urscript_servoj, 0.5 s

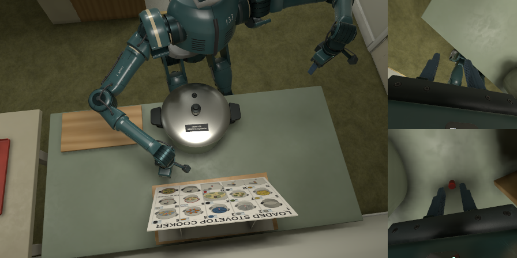R joints 74 56 -81 89 -99 85 -28, 493 -334 822, 0 -1 -100, 87 -49 0, 30. L joints 112 78 -92 116 -77 106 -124, 361 360 1021, 0 0 -100, 28 -96 0, 50. Torso joints 335. Base. Camera 746 -326 1962, -31 13 -94, 36 93 1
servoj([1.2838, 0.9843, -1.4182, 1.5564, -1.7324, 1.4868, -0.4961]) # right
rq_move(185) # right
servoj([1.9590, 1.3606, -1.5976, 2.0205, -1.3375, 1.8521, -2.1696]) # left
rq_move(139) # left
set_torso([0.335])
set_base([0.000, 0.000, 0.0000])

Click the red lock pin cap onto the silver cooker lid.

servoj([1.2379, 0.9727, -1.4329, 1.5346, -1.7579, 1.4298, -0.5004]) # right
set_base([0.000, 0.000, -0.0003])
